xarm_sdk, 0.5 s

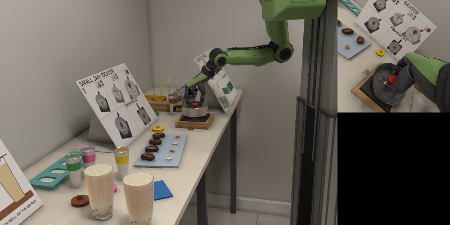R 351 -246 93, 0 0 -100, 97 -24 0, 20, tips 12 22 125, 18 69 125, 7 44 73, -10 41 65. Base. Camera 621 1272 510, -10 -95 -28, -99 11 -5
arm.set_servo_cartesian([350.5, -245.8, 93.1, 179.9, -0.1, 76.0])
arm.set_gripper_position(174)
arm.move_thumb(11.6, 22.2, 124.6)
arm.move_index(18.1, 69.3, 125.5)
arm.move_middle(6.8, 44.5, 72.6)
arm.move_ring(-9.9, 41.0, 64.7)
base.move(0.0, 0.0, 0.0)

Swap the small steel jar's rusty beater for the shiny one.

arm.set_servo_cartesian([350.7, -246.1, 93.1, 179.9, -0.2, 76.0])
arm.set_gripper_position(0)
arm.move_thumb(2.6, 37.0, 124.4)
arm.move_index(27.8, 54.3, 124.2)
arm.move_middle(6.8, 44.5, 72.2)
arm.move_ring(-9.8, 41.0, 64.9)
